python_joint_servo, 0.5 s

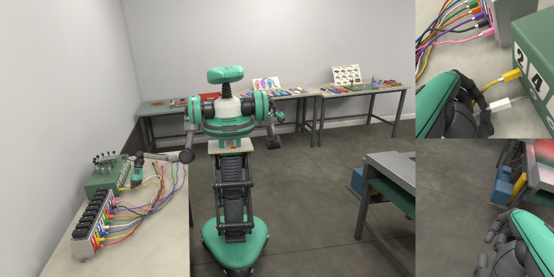R joints 3 15 15 131 -15 -114 79, 376 -407 1034, 32 9 -94, -6 -99 -12, 7, tips 18 31 106, 18 63 108, 6 43 74, -10 40 66, -22 39 60. L joints -18 6 81 93 -14 -91 116, -111 673 840, 6 34 -94, 98 14 11, 0, tips 18 -38 106, 19 -53 108, 7 -46 62, -11 -43 55, -22 -42 50. Torso joints 372. Base. Camera -1492 62 1766, 91 5 -40, 1 -100 -9
right.servo_j([0.049, 0.255, 0.258, 2.281, -0.262, -1.993, 1.378])
right.gripper.move(0.007)
right.move_thumb(0.018, 0.031, 0.106)
right.move_index(0.018, 0.063, 0.108)
right.move_middle(0.006, 0.043, 0.074)
right.move_ring(-0.010, 0.040, 0.066)
right.move_little(-0.022, 0.039, 0.060)
left.servo_j([-0.320, 0.113, 1.409, 1.623, -0.252, -1.583, 2.021])
left.gripper.move(0.000)
left.move_thumb(0.018, -0.038, 0.106)
left.move_index(0.019, -0.053, 0.108)
left.move_middle(0.007, -0.046, 0.062)
left.move_ring(-0.011, -0.043, 0.055)
left.move_little(-0.022, -0.042, 0.050)
torso.move(0.372)
base.move(0.000, 0.000, 0.000)

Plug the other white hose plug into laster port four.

right.move_thumb(0.018, 0.031, 0.107)
right.move_ring(-0.010, 0.040, 0.065)
right.move_little(-0.021, 0.039, 0.060)
left.servo_j([-0.308, 0.167, 1.410, 1.565, -0.254, -1.578, 2.018])
left.gripper.move(0.001)
left.move_thumb(0.022, -0.065, 0.085)
left.move_index(0.025, -0.029, 0.086)
left.move_middle(0.007, -0.046, 0.063)
left.move_ring(-0.011, -0.043, 0.054)
